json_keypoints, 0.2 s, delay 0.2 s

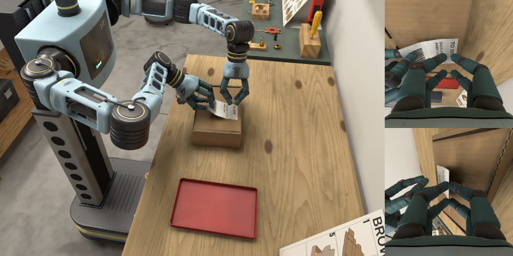R 481 -15 962, 76 6 -65, -65 -5 -76, 0, tips 19 -5 130, 19 6 130, -19 6 129, -19 -5 130. L 557 -3 979, 2 -30 -95, 100 8 -1, 6, tips 18 11 131, 19 -11 131, -19 -11 131, -19 11 131. Base. Camera 575 -799 1675, -14 67 -73, 98 18 -2
{"right": {"points": [390.2, -22.1, 1040.1, 487.7, -14.2, 969.9, 474.8, -15.3, 954.7], "thumb": [18.8, -5.3, 130.1], "index": [18.6, 5.9, 129.6], "middle": [-18.6, 5.9, 129.5], "ring": [-18.6, -5.4, 130.0]}, "left": {"points": [555.3, 33.4, 1093.5, 570.3, -1.8, 979.0, 544.3, -3.9, 979.2], "thumb": [18.4, 11.3, 130.5], "index": [18.6, -11.0, 131.0], "middle": [-18.6, -10.8, 131.4], "ring": [-18.6, 11.3, 131.1]}, "base": [0.0, 0.0, 0.000]}

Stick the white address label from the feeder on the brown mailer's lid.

{"right": {"points": [390.6, -21.8, 1035.6, 485.0, -14.4, 961.2, 471.4, -15.5, 946.6], "thumb": [18.8, 2.7, 126.1], "index": [18.6, -5.1, 124.6], "middle": [-18.6, -5.1, 124.5], "ring": [-18.6, 7.6, 123.0]}, "left": {"points": [546.1, 12.0, 1054.1, 561.7, -23.6, 939.8, 535.8, -25.8, 939.9], "index": [18.6, -10.9, 131.4], "middle": [-18.6, -10.7, 131.4], "ring": [-18.6, 11.3, 131.2]}, "base": [0.1, 0.0, 0.000]}
